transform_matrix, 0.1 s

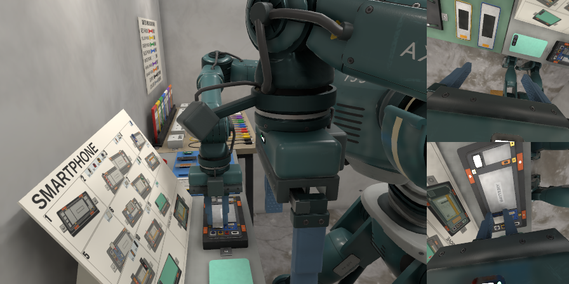R 371 7 859, 0 4 -100, -100 1 0, 23. L 301 315 1051, 0 0 -100, 0 -100 0, 110. Base. Camera 368 562 1248, 1 -94 -35, -100 1 -5
right matrix: -0.008 -1.000 -0.002 0.371 -0.999 0.008 0.036 0.007 -0.036 0.002 -0.999 0.859; gripper: 0.023
left matrix: 1.000 0.000 -0.001 0.301 0.000 -1.000 0.000 0.315 -0.001 0.000 -1.000 1.051; gripper: 0.110
base: 0.000 0.000 0.000

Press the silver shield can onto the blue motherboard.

right matrix: -0.006 -1.000 -0.001 0.371 -0.999 0.006 0.038 0.007 -0.038 0.001 -0.999 0.857; gripper: 0.018
